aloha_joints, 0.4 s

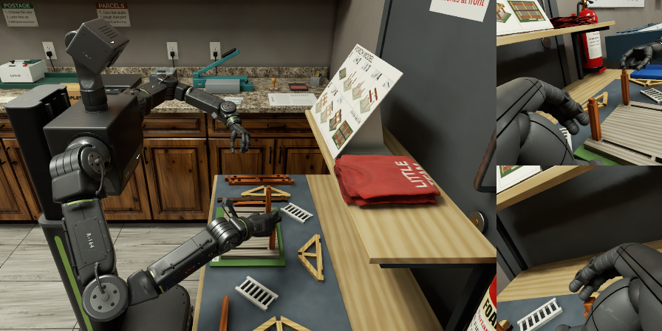R joints 20 45 -30 111 62 -30 57, 535 -105 176, 12 90 -43, 99 -9 9, 33, tips 12 17 104, 20 63 106, 5 63 105, -8 34 56, -18 33 50. L joints 76 84 -92 107 154 -42 -47, 444 256 207, -13 -64 -76, -77 55 -32, 34, tips 12 -16 104, 20 -63 105, 5 -63 105, -8 -33 55, -18 -33 50. Torso joints 672. Base. Camera 481 -918 812, 0 87 -50, 100 0 0
[1.320, 1.468, -1.598, 1.864, 2.683, -0.727, -0.817, 0.42, 0.012, -0.016, 0.104, 0.020, -0.063, 0.105, 0.005, -0.063, 0.105, -0.008, -0.033, 0.055, -0.018, -0.033, 0.050, 0.354, 0.780, -0.531, 1.940, 1.089, -0.515, 0.992, 0.41, 0.012, 0.017, 0.104, 0.020, 0.063, 0.106, 0.005, 0.063, 0.105, -0.008, 0.034, 0.056, -0.018, 0.033, 0.050, 0.672, 0.000, 0.000, 0.000]

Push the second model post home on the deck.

[1.320, 1.465, -1.598, 1.861, 2.682, -0.727, -0.816, 0.42, 0.012, -0.016, 0.105, 0.021, -0.063, 0.105, 0.005, -0.063, 0.105, -0.009, -0.034, 0.055, -0.018, -0.033, 0.050, 0.338, 0.774, -0.551, 1.908, 1.114, -0.468, 0.942, 0.41, 0.012, 0.017, 0.104, 0.020, 0.062, 0.106, 0.005, 0.063, 0.105, -0.008, 0.034, 0.055, -0.018, 0.033, 0.050, 0.672, 0.000, 0.000, 0.000]
